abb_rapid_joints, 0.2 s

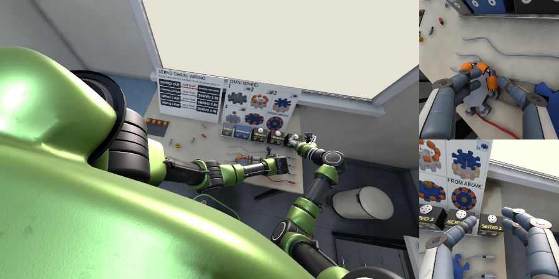R joints 9 7 91 51 -80 26, 658 -178 197, 82 22 -53, 41 -87 28, 43, tips 0 -30 145, 12 29 147, -12 29 147. L joints -45 20 58 -22 -65 166, 483 -28 41, 7 64 -76, 56 -66 -50, 26, tips 0 22 145, 12 -21 146, -12 -21 147. Torso joints 754. Base. Camera 87 30 939, 38 23 -90, 52 -85 0
T_ROB_R: MoveAbsJ [8.8,6.8,90.9,51.1,-80.4,25.9], vmax, fine, tool0;
T_ROB_R: g_MoveTo 42.5;
T_ROB_R: Set_thumb [0.0,-30.2,145.0];
T_ROB_R: Set_index [11.5,29.4,147.1];
T_ROB_R: Set_middle [-11.5,29.4,147.1];
T_ROB_L: MoveAbsJ [-44.9,19.6,58.4,-22.3,-64.7,166.2], vmax, fine, tool0;
T_ROB_L: g_MoveTo 25.9;
T_ROB_L: Set_thumb [0.0,22.0,145.0];
T_ROB_L: Set_index [11.5,-20.9,146.4];
T_ROB_L: Set_middle [-11.5,-21.2,146.5];
Set_torso [754.2];
Set_base [0.0,0.0,0.0];

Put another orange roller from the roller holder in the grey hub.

T_ROB_R: MoveAbsJ [8.7,6.8,91.0,51.1,-80.4,25.9], vmax, fine, tool0;
T_ROB_R: Set_thumb [0.0,-30.5,145.1];
T_ROB_R: Set_index [11.5,29.3,147.1];
T_ROB_R: Set_middle [-11.5,29.3,147.1];
T_ROB_L: MoveAbsJ [-43.6,11.3,75.8,-20.9,-69.8,158.7], vmax, fine, tool0;
T_ROB_L: g_MoveTo 26.2;
T_ROB_L: Set_thumb [0.0,21.2,145.0];
T_ROB_L: Set_index [11.5,-20.4,146.0];
T_ROB_L: Set_middle [-11.5,-20.9,146.5];
